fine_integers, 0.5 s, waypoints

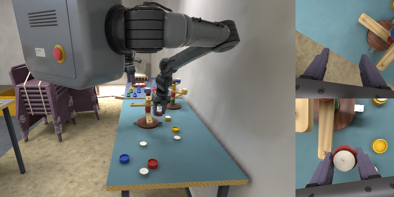R 447 -82 940, 17 20 -97, 77 -64 0, 46. L 583 215 1054, 10 -6 -99, -54 -84 0, 62. Base. Camera -364 -499 1336, 81 49 -33, 52 -85 1
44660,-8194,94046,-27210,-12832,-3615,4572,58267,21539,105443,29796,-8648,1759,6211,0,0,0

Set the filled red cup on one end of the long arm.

39151,-6550,93528,-27201,-12843,-3551,3062,58268,21548,105452,29804,-8650,1761,6211,6,-8,-2
